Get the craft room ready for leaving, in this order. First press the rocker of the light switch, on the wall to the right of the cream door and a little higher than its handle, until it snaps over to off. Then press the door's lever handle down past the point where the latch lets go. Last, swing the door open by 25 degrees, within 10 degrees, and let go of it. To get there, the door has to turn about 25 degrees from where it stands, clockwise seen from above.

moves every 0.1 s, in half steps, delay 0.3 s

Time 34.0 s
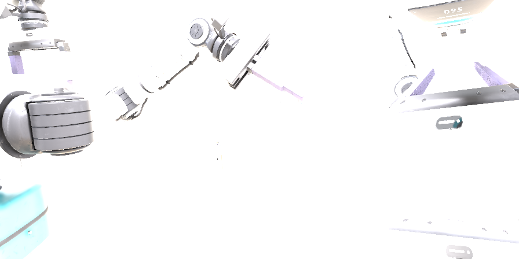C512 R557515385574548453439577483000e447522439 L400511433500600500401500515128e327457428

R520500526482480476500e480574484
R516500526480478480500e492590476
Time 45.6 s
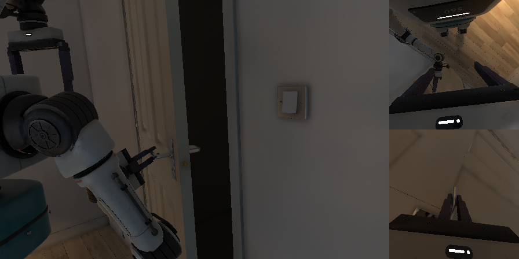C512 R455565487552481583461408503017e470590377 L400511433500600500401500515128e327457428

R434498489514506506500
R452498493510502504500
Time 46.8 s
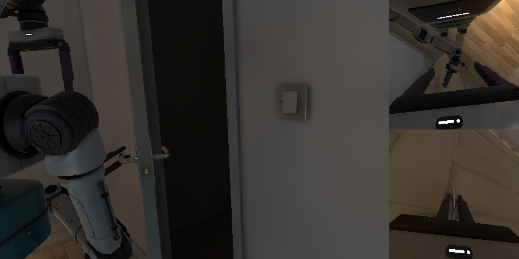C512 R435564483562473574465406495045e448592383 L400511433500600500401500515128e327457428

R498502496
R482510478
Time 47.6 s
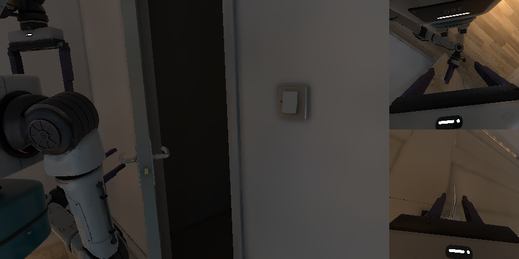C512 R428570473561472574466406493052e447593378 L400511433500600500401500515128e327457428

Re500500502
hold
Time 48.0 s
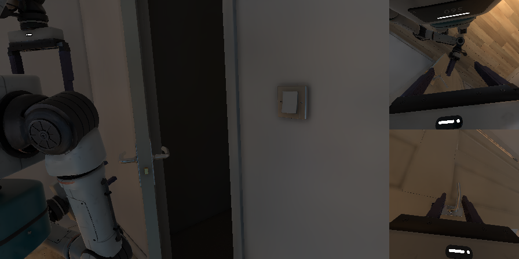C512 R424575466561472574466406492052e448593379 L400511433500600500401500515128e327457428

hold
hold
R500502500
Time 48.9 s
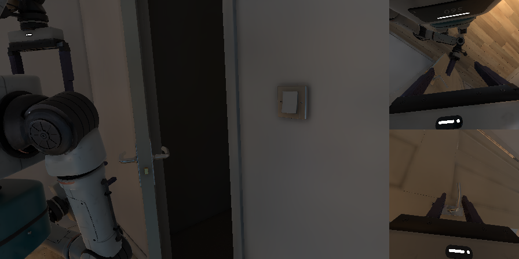C512 R425575466561472574466406493052e448593379 L400511433500600500401500515128e327457428

hold
hold
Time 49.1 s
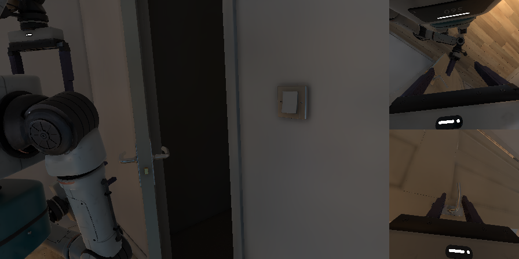C512 R425575466561472574466406493052e448593379 L400511433500600500401500515128e327457428

hold
hold
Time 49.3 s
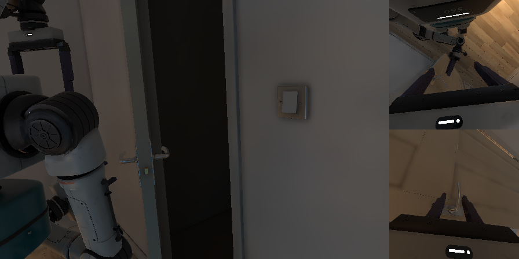C512 R425575466561472574466406493052e448593379 L400511433500600500401500515128e327457428

hold
hold
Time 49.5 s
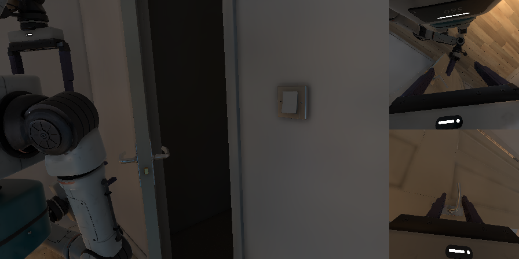C512 R425575466561472574466406493052e448593379 L400511433500600500401500515128e327457428

done
